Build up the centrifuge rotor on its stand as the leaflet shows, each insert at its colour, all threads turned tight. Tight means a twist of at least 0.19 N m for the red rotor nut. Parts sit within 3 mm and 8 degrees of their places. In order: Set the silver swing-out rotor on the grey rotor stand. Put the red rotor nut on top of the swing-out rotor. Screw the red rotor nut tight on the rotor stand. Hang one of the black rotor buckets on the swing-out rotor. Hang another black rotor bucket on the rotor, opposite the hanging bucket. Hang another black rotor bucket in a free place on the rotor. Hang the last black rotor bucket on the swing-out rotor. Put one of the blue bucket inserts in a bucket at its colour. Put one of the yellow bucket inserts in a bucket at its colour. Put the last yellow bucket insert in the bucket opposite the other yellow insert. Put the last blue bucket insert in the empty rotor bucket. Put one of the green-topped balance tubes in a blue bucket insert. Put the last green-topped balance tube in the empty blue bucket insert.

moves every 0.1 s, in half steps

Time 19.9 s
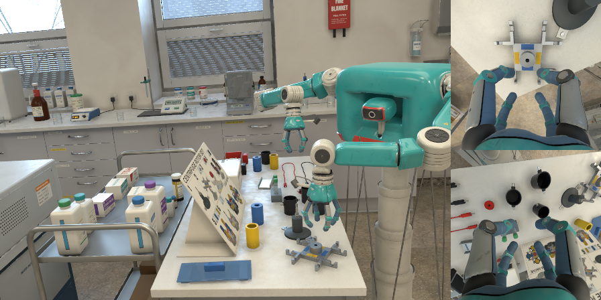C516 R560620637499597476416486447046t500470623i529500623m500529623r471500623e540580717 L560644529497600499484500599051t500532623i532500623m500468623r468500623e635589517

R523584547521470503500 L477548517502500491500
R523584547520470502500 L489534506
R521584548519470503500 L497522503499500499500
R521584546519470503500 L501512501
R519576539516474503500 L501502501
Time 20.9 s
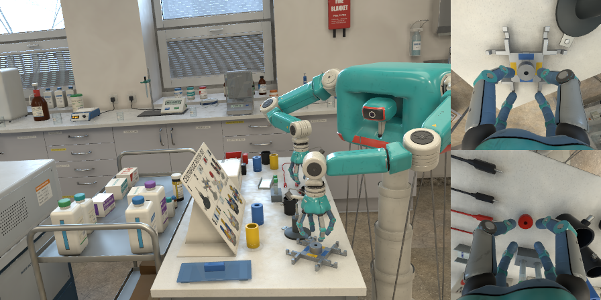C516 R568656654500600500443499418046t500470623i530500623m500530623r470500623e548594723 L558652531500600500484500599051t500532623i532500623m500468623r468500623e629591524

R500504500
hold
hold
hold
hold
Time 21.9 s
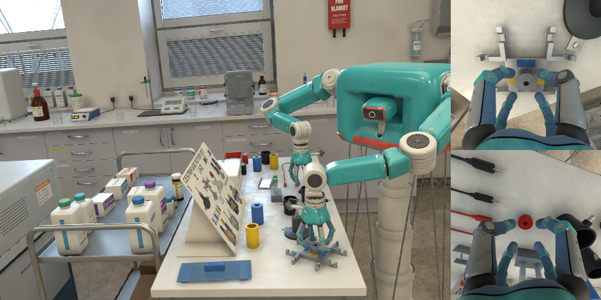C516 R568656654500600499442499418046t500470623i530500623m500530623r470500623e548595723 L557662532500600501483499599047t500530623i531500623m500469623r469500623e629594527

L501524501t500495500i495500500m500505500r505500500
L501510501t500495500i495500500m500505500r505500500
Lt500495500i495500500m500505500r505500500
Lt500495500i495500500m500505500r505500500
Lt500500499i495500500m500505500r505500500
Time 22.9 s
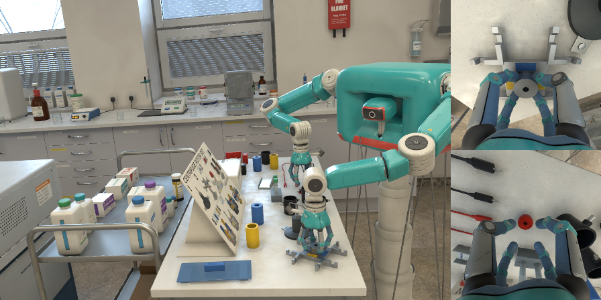C516 R568656654500600499442499418046t500470623i530500623m500530623r470500623e548595723 L557664532500600501484499599031t500523623i523500623m500478623r479500623e629595528

L500482503t500480490i473500485m500526485r526500485e501502499
L499472504500502500500t500478488i470500482m500529482r529500482
L500462508500508500500t500475486i467500479m500532479r532500479
L498450511500516500500i466500478m500533478r533500478
L497444519500524500500
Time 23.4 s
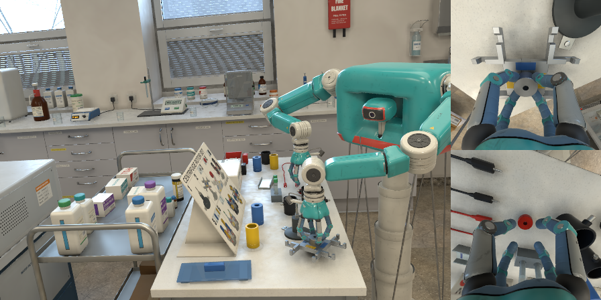C516 R568656653500600499442499418046t500470623i530500623m500530623r470500623e548595723 L557655534500600501492499600030t500522623i522500622m500478623r479500622e629593526

L496438523500530500500t500475486
L494436524500532500500
L494436527500534500500
L494436527500536500500
L494438527500536500500
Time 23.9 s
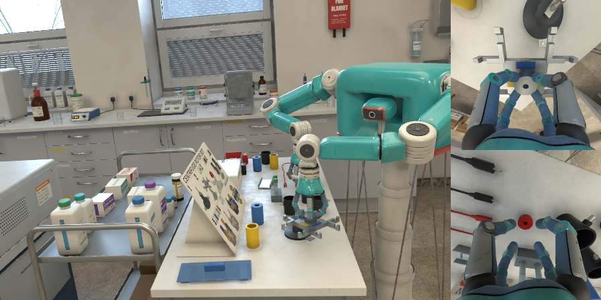C516 R568656654500600499442499418046t500470623i530500623m500530623r470500623e548595723 L555639540500600500525500597030t500522623i522500622m500478623r479500622e626586524

L495444533500536500500
L492454539500536500500
L490468547500534500500
L489478554500534500500
L488488559500536500500
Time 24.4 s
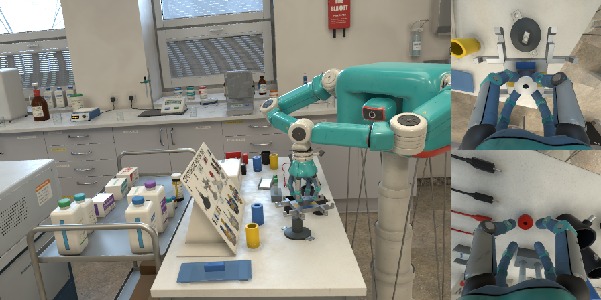C516 R568656654500600499442499418046t500470623i530500623m500530623r470500623e548595723 L553631551500600500553500585030t500522623i522500622m500478623r479500622e622580528

L486492560500534500500
L488498559500532500500e475504540
L490502550500528500500
L494506537500520500500
L494506524500512500500
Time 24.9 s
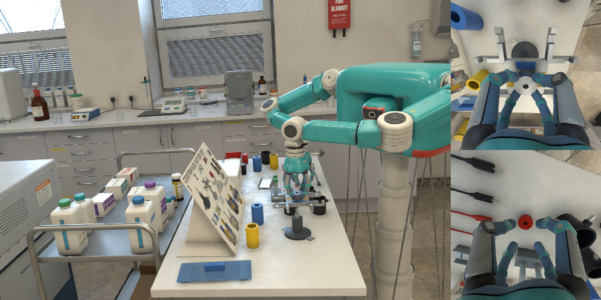C516 R568656654500600499442499418046t500470623i530500623m500530623r470500623e548595723 L549633566500600500575500566030t500522623i522500622m500478623r479500622e616580537

L498506514500508500500
L500504506
L501502501
hold
hold
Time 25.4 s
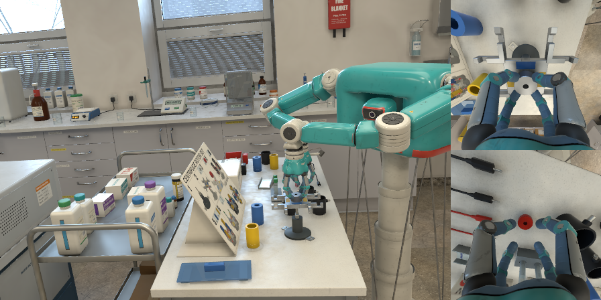C516 R568656654500600499442499418046t500470623i530500623m500530623r470500623e548595723 L549634567500600500577500564030t500522623i522500622m500478623r479500622e616581539

hold
hold
L504494501
L504494504500498503500
L504496504
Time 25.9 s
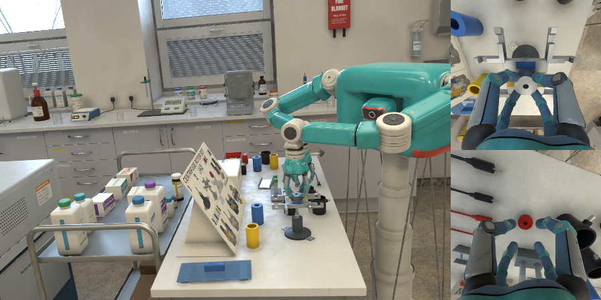C516 R568656654500600499442499418046t500470623i530500623m500530623r470500623e548595723 L549634567499600500576500565030t500522623i522500622m500478623r479500622e616581538

L503502503
L503506500
L503506500
L501506501
L501506501
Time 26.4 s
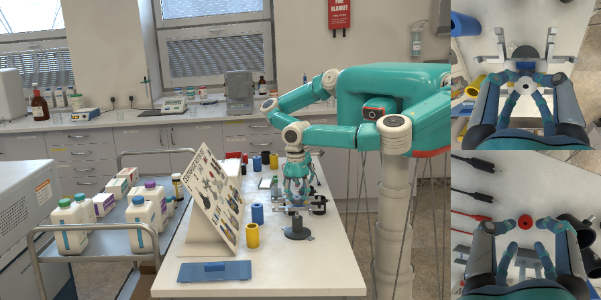C516 R568656654500600499442499418046t500470623i530500623m500530623r470500623e548595723 L549637567499600500576500565030t500522623i522500622m500478623r479500622e616583538

L501504501
L501504501
L503506503
L503506503
L501506501
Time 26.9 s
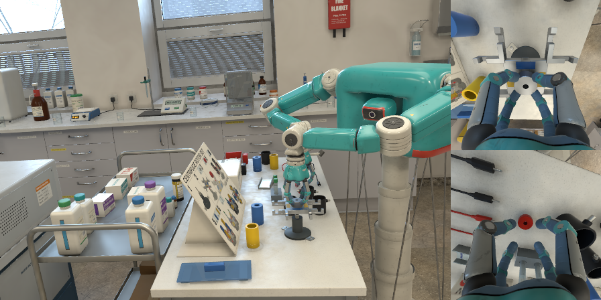C516 R568656654500600499442499418046t500470623i530500623m500530623r470500623e548595723 L549640568499600500576500565030t500522623i522500622m500478623r479500622e617584539

L503506500
L503506500
L501506501
L503506503
L504504501
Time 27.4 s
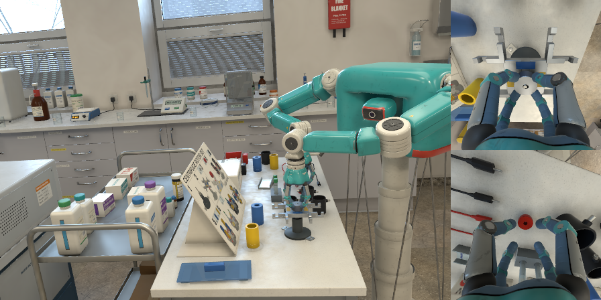C516 R568656654500600499442499418046t500470623i530500623m500530623r470500623e548595723 L549643568499600500576501565030t500522623i522500622m500478623r479500622e617585540

L503506500
L503506500
L503506503
L503506503
L503506500
